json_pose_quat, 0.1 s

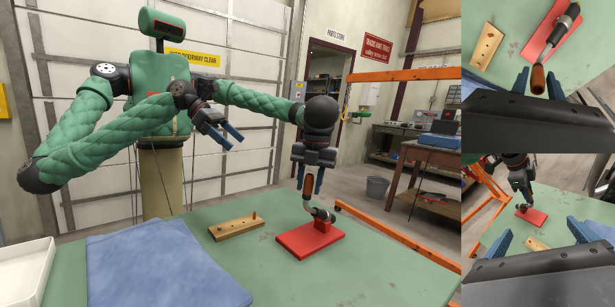R 751 129 1157, 54 61 -58, 75 -66 1, 110. L 871 311 1042, 1 -1 -100, 82 57 0, 36. Camera 1272 -113 1276, -88 39 -26, 40 92 5
{"right": {"position": [0.751, 0.129, 1.157], "rotation": [0.184, -0.809, -0.368, -0.420], "gripper": 0.110}, "left": {"position": [0.871, 0.311, 1.042], "rotation": [0.004, 0.464, 0.886, -0.002], "gripper": 0.036}}

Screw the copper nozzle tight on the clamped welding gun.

{"left": {"position": [0.872, 0.311, 1.041], "rotation": [0.004, 0.232, 0.973, -0.002]}}
